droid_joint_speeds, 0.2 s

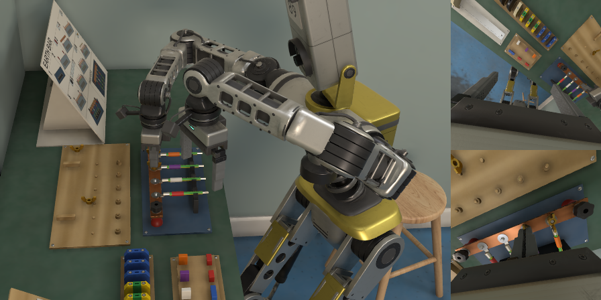R joints 63 80 -63 129 -93 93 83, 325 -313 68, 0 0 -100, -58 -81 0, 3. L joints 131 19 -100 85 -52 97 -114, 401 45 311, 0 0 -100, 0 -100 0, 110. Torso joints 337. Base. Camera 986 986 1152, -46 -67 -58, -84 54 4

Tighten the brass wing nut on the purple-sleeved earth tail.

[0.00, 0.00, 0.00, 0.00, 0.00, 0.00, 0.02, 0.76, 0.00, 0.00, 0.00, 0.00, 0.00, 0.00, 0.00, 0.00, 0.000, 0.000, 0.000, 0.00]
